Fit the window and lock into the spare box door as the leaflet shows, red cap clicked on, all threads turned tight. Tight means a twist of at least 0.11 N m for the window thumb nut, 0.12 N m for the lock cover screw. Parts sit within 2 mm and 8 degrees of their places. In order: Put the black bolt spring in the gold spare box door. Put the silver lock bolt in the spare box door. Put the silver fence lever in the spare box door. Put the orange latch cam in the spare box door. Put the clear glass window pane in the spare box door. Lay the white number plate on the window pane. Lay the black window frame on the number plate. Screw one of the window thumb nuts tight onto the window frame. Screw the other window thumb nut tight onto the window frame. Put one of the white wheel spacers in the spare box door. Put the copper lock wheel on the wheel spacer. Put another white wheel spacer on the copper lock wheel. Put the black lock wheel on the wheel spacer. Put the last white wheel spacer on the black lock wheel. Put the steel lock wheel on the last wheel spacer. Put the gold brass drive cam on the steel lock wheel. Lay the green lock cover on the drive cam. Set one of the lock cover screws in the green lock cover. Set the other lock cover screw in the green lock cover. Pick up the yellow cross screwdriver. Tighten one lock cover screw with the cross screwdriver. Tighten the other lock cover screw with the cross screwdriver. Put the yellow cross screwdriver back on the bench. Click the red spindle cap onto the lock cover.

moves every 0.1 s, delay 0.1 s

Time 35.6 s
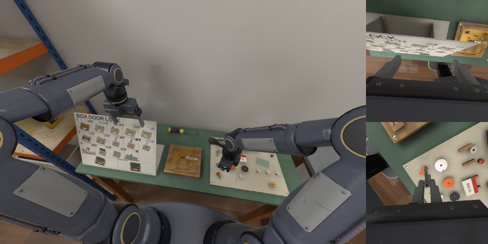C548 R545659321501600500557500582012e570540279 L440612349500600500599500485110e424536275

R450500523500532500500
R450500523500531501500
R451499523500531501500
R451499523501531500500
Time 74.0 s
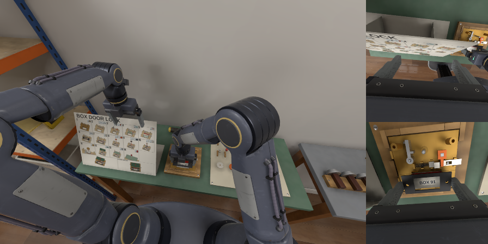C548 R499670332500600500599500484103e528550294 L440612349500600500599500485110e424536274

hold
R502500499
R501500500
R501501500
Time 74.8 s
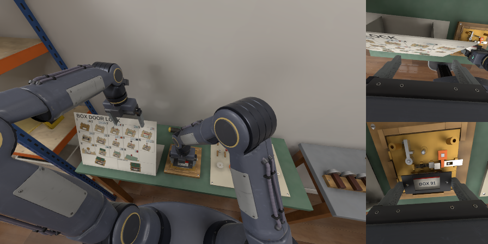C548 R499672332500600500599500484103e528551295 L440612349500600500599500485110e424536274

R501504500
hold
hold
hold
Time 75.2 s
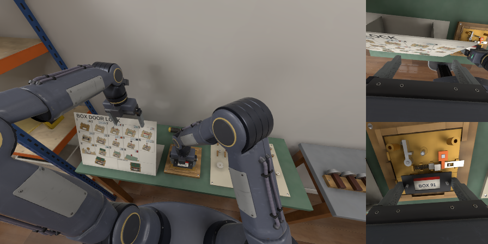C548 R499674332500600500599500484103e527552295 L440612349500600500599500485110e424536274

R500500498500500500510
R500500498500500500505
hold
R501499499
R501495499
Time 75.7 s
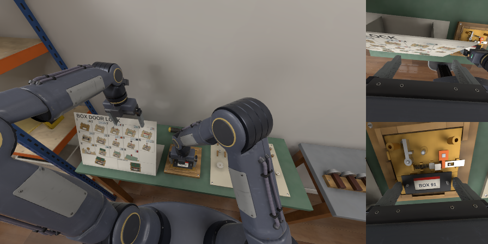C548 R499674332500600500599500484108e527552295 L440612349500600500599500485110e424536274

R501488499
R502479500500499500500
R505472501500497500500
R511474504500490500460
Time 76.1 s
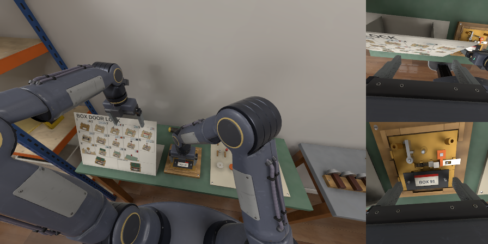C548 R500666333500600500599500486108e531548292 L440612349500600500599500485110e424536274

R520485507500481500460
R528493510500473500460
R533498512500469500460
R535499513500468500460
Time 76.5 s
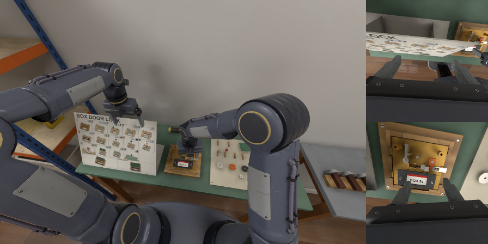C548 R510662337500600500598500520068e542546293 L440612349500600500599500485110e424536274

R534500512500468500460
R534499512500467500461
R534499513500467500500
R534499513500467500500
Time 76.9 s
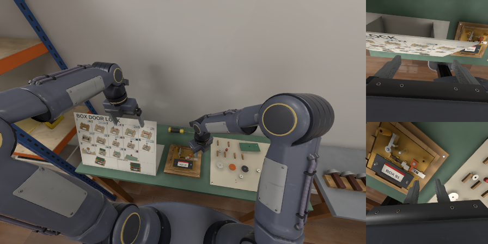C548 R523662342500600500579500561022e555548296 L440612349500600500599500485110e424536274

R535500513500467500500
R534500512500468500500
R534499513500467500500
R533499513500467500500
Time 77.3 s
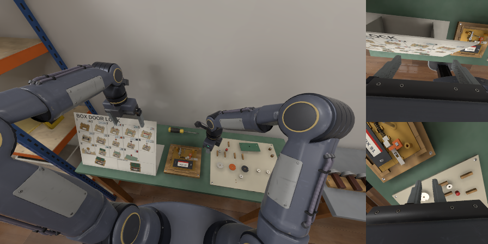C548 R536662347500600499548500588022e564550297 L440612349500600500599500485110e424536274

R534501513501467500500
R532507512501469500500
R528517510500473500500
R521522507500480500500
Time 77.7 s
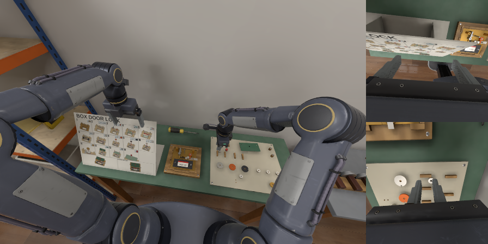C548 R550666353500600500501500600022e577556299 L440612349500600500599500485110e424536274

R511522504500488500500
R504515501
R500507499
hold
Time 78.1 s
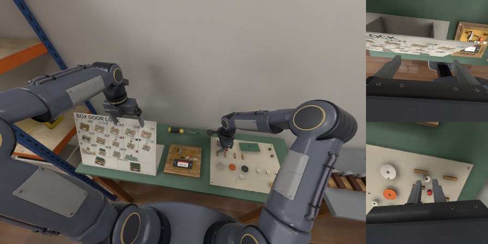C548 R553672354500600500490500599022e578560303 L440612349500600500599500485110e424536274

hold
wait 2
R500507499
R500514499
R500516499
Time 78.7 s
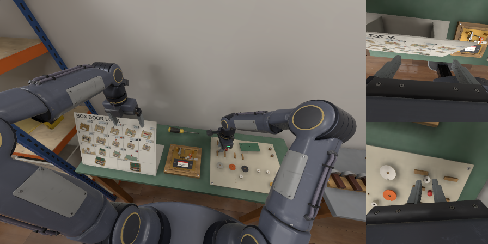C548 R553673354500600500490500600022e578560303 L440612349500600500599500485110e424536274

R500512499
R500507499
hold
R500500499
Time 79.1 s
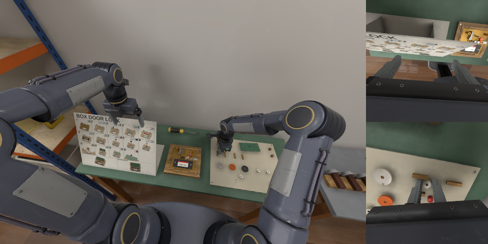C548 R553679354500600500490500600022e578563306 L440612349500600500599500485110e424536274

R500500499500500500487
hold
R500499499
hold
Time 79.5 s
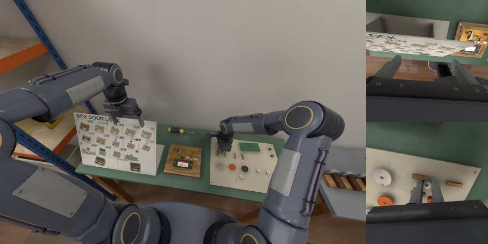C548 R553679354500600500490500600017e578563306 L440612349500600500599500485110e424536274

hold
hold
R500491499
R500481499
R497468498
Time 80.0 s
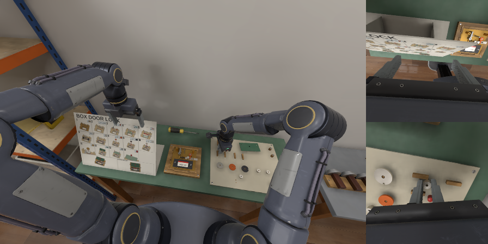C548 R553676354500600500490500600017e578561304 L440612349500600500599500485110e424536274

R491460496500501500500
R477464492500503500500
R463475487500504500500
R452488484500505500500
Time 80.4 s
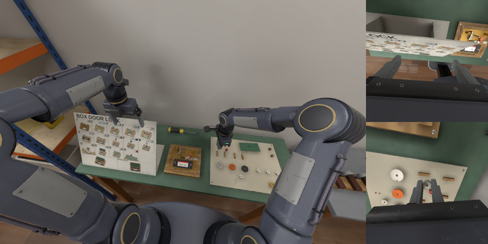C548 R544662351500600500493500600017e574554298 L440612349500600500599500485110e424536274

R446495482500506500500
R444499481500507500500
R445500481500507501500
R446500482500506501500
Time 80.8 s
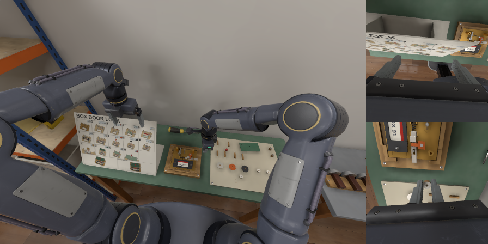C548 R522661344500600500503500600017e562552300 L440612349500600500599500485110e424536274

R446500481500506500500
R445499481500506500500
R447500482500506500500
R452506484500506501500
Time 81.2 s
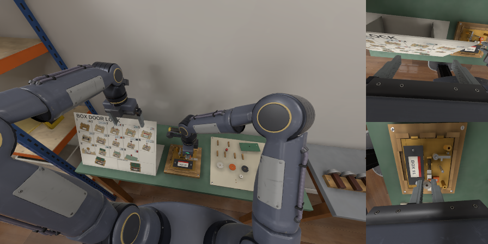C548 R500661337501600500511500599017e547552301 L440612349500600500599500485110e424536274

R461512486500505501500
R476517491
R490517496
R499511499
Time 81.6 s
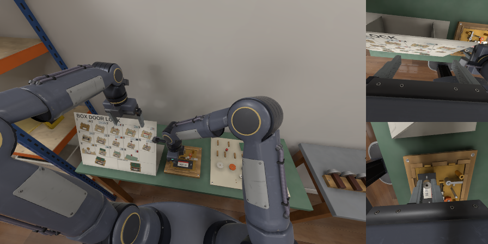C548 R488668334500600500516500599017e537556303 L440612349500600500599500485110e424536274

hold
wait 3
R501500499
hold
R502501499
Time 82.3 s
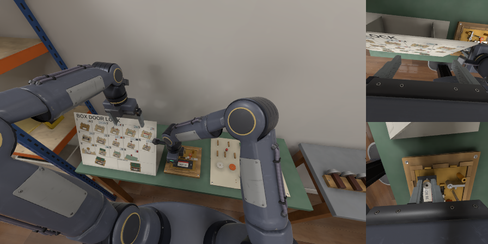C548 R488669334500600500516500599017e537556304 L440612349500600500599500485110e424536274

R501501499
R501502499
hold
hold
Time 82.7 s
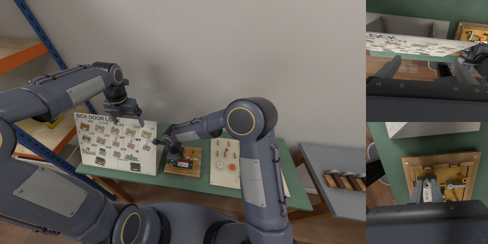C548 R488670334500600500516500599017e537557304 L440612349500600500599500485110e424536274

R501500499
hold
R501501500
R501502499
R501503499
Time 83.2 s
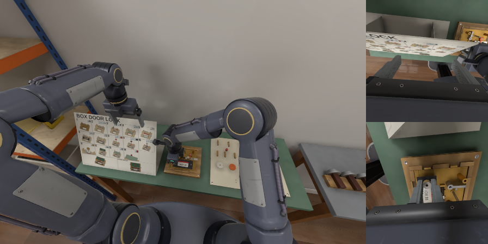C548 R488670334500600500516500599017e537557305 L440612349500600500599500485110e424536274

R501504498
hold
hold
hold
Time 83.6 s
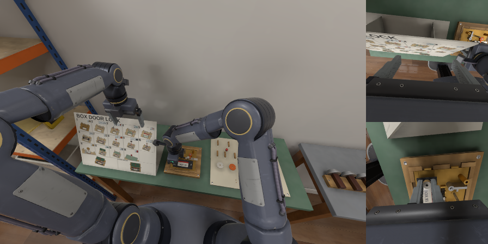C548 R489671334500600500516500599016e536557305 L440612349500600500599500485110e424536274

R501500499500521500500
R501500499500542500500
R501499499500552499500
R501499499500552499500
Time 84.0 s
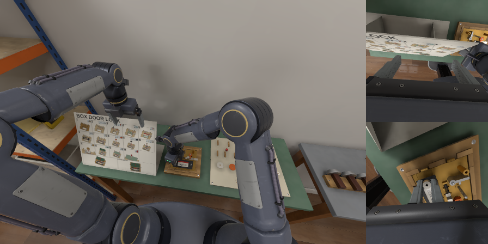C548 R488672334500600500558500581016e532556302 L440612349500600500599500485110e424536274

R501499499500552499500
R501499499500552500500
R501499499501552500500
R501499499501551500500
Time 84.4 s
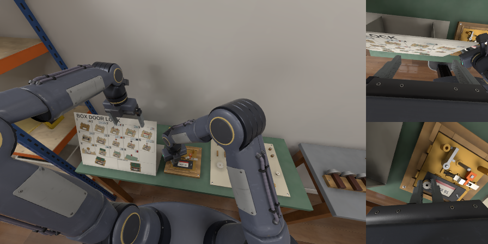C548 R488672334500600500598500520016e524554297 L440612349500600500599500485110e424536274

R501499499500551500500
R501499499500552500500
R501499499500553499500
R501499499500552499500
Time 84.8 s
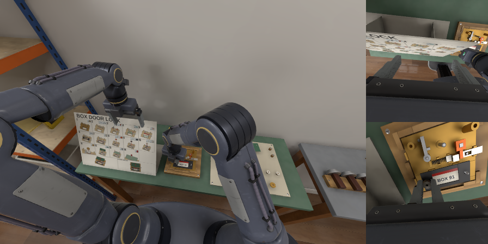C548 R488672334500600500586500449016e517553292 L441612349500600500599500485110e424536274

R501499499500552500500
R501499499500552500500
R501499499500552499500
R501499499500549499500
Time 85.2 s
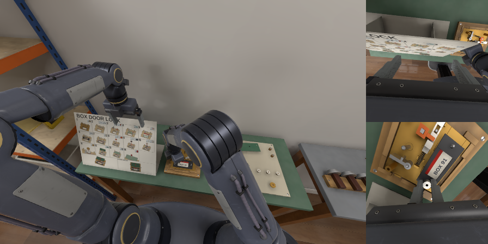C548 R488672334500600499529499404016e509554286 L441612349500600500599500485110e424536274

R501498499500531500500
hold
hold
hold
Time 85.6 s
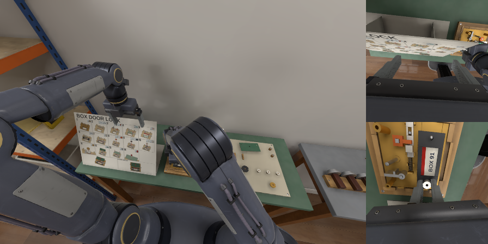C548 R488672334500600499501499400016e506555284 L441612349500600500599500485110e425536274

R501499499500500500500
hold
hold
hold
R501499499500500500510
R501499499500500500509
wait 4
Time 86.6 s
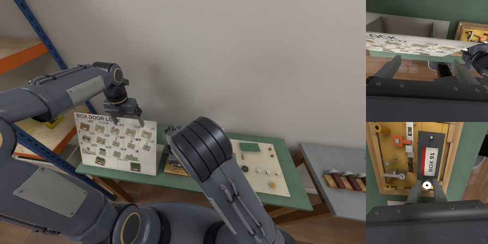C548 R488672334500600499501499400025e506555284 L441612349500600500599500485110e424536274

R501499499500491500500
R501499499501470500500
R501499499501451500500
R501499499500443500500
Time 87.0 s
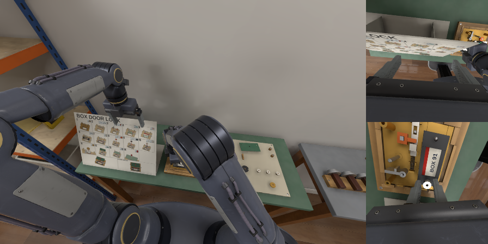C548 R488672334500600500529500404025e510554287 L441612349500600500599500485110e425536274

R501499499500442500500
R501499499500441500500
R501499498500441500500
R500499499500442500500
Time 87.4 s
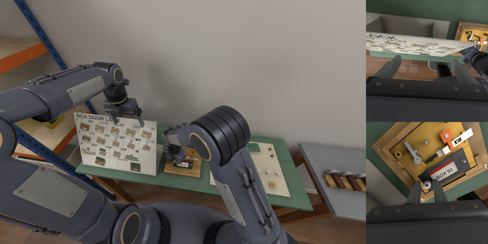C548 R489672334500600500585500448025e517553291 L441612349500600500599500485110e424536274

R500500499500441500500
R501500499500442500500
R501499499500442500500
R501499499499441500500
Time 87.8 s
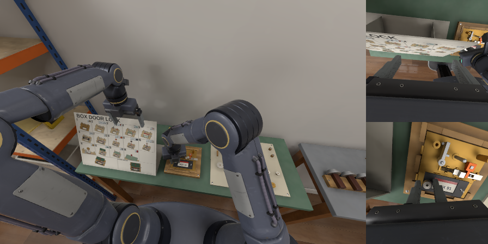C548 R488672334500600500596499527025e525554297 L440612349500600500599500485110e424536274

R501499499499441500500
R501500499500442500500
R500500499500441500500
R500500499500441500500
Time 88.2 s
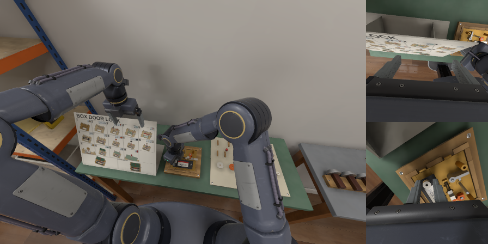C548 R488671334500600500545500589025e533556303 L440612349500600500599500485110e424536274

R501499499500442501500
R501499499500441501500
R501499499500442500500
R500500499500442500500
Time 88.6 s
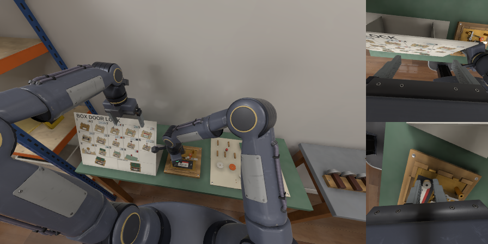C548 R488671334500600500454500589025e542561310 L440612349500600500599500485110e424536274

R501500498500441500500
R501499499500441500500
R501499499500450501500
R501500499500471501500
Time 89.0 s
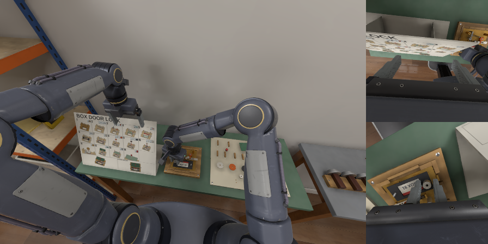C548 R488671334500600500404500527025e548566314 L440612349500600500599500485110e424536274

hold
hold
R500499499500500500475
hold
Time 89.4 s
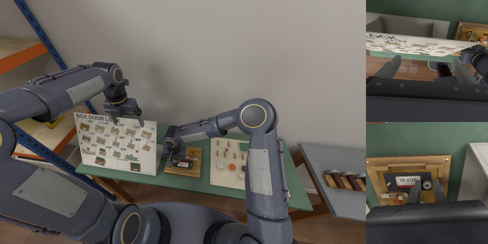C548 R488672334499600500401500511025e549567314 L440612349500600500599500485110e424536274

hold
hold
hold
hold
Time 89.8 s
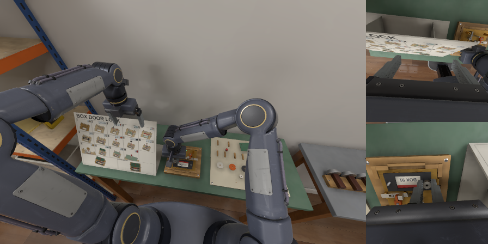C548 R488672334500600499401500511016e549567314 L440612349500600500599500485110e424536274

R501499499501509500500
R501499499501530500500
R501499499500549500500
R501499499500557500500
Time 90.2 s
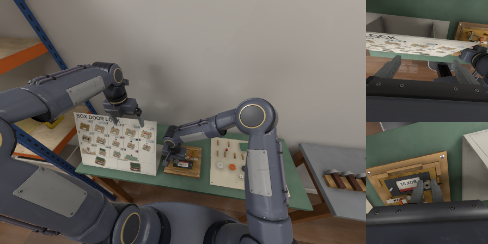C548 R488672334500600500407500537016e548566313 L440612349500600500599500485110e424536274

R501499499500559500500
R501499499500559500500
R501499499500560499500
R501499499500559499500
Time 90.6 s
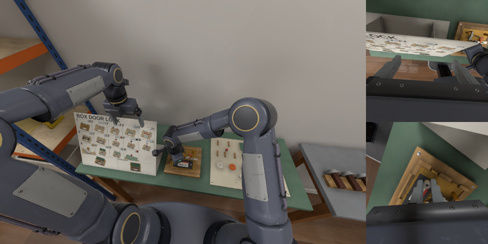C548 R488672334500600500474500597016e539559308 L440612349500600500599500485110e424536274

R501499499500559500500
R501499499500558500500
R501499499500558500500
R501499499500559500500
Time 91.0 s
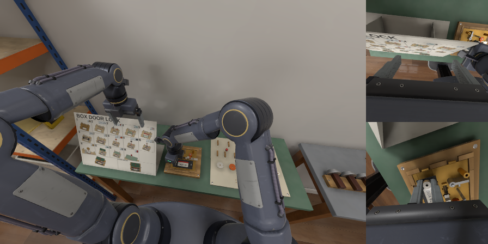C548 R488672334500600500554500584016e532556302 L440612349500600500599500485110e424536274

R501499499500559500500
R501499499500559499500
R501499499500558499500
R501499499500559500500
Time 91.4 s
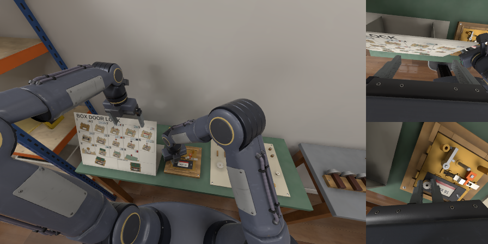C548 R488672334500600500599500516016e524554297 L440612349500600500599500485110e424536274

R501499499501559500500
R501499499500558499500
R501499499500559499500
R501499499500559500500
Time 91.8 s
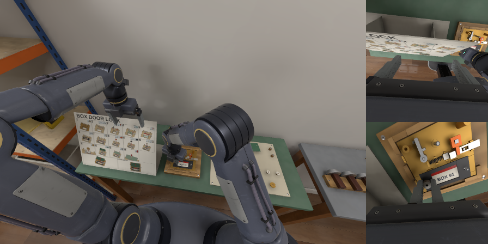C548 R488672334500600499578499438016e516554291 L440612349500600500599500485110e424536274

R501499499501559500500
R501499499500559499500
R501499499500550499500
R501499499500528500500
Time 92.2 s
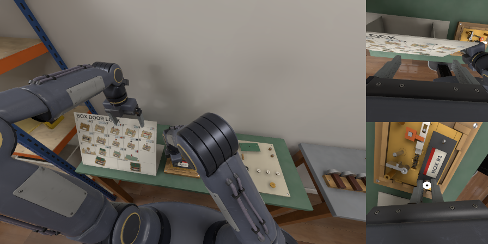C548 R488672334500600499511499401016e508555285 L441612349500600500599500485110e424536274

R501499499501510500500
hold
hold
R501499499500500500510
R501499499500500500509
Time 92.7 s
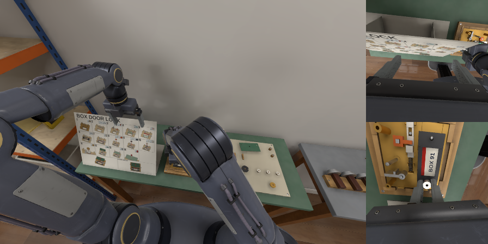C548 R488672334500600500502500400016e507555284 L441612349500600500599500485110e424536274

hold
hold
R501499499500491500500
R501500499500469500500
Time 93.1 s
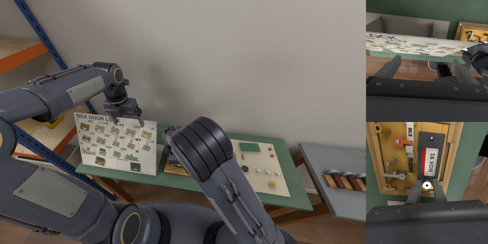C548 R488672334500600500502500400025e507555284 L441612349500600500599500485110e424536274

R501500499500451500500
R501499499500443500500
R500499499500441500500
R500499499500441501500
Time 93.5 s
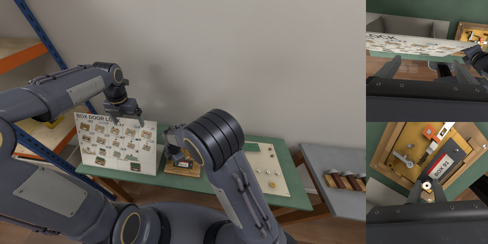C548 R488672334501600500572499431025e514554290 L441612349500600500599500485110e424536274

R501499499500441501500
R501499499500442500500
R501500498500442500500
R500499499500441500500
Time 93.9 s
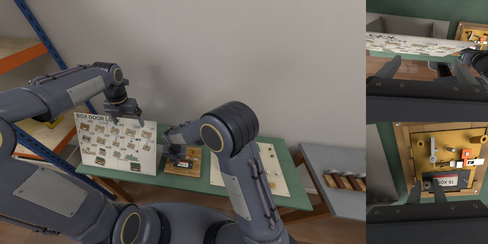C548 R488672334500600500600500507025e523554296 L440612349500600500599500485110e424536274

R501499499500441500500
R501499499500441500500
R501500499500441500500
R501500499500441500500
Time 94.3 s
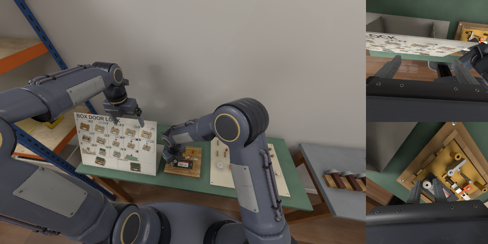C548 R488672334500600500569500572025e529555300 L440612349500600500599500485110e424536274

R501500499500442500500
R500499499500442501500
R501499498500442500500
R501499499500441500500
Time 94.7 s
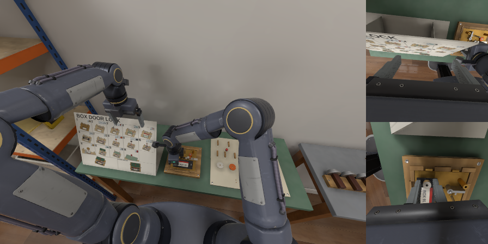C548 R488672334500600500484500599025e539559307 L440612349500600500599500485110e424536274

R501500499500441500500
R500500499500442501500
R500500498500442500500
R501499499500441500500
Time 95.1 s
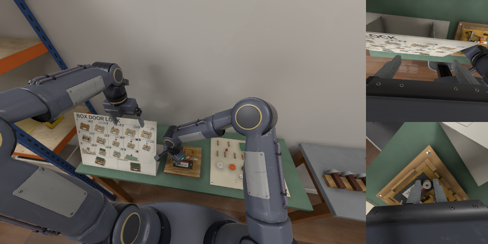C548 R488672334500600500416500554025e545564312 L440612349500600500599500485110e424536274

R501499499500449500500
R501499499500470500500
hold
hold
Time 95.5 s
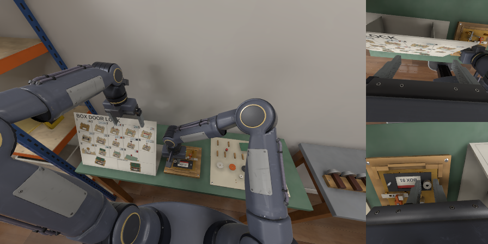C548 R488672334500600500400500510025e549567314 L440612349500600500599500485110e424536274

R501500499500501501475
hold
R501499499
hold
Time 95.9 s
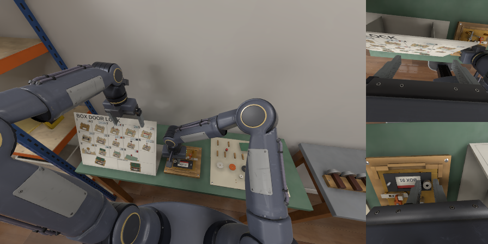C548 R488672334499600500401499511018e549567314 L440612349500600500599500485110e424536274

hold
hold
R501499499500508500500
R501499499500530500500
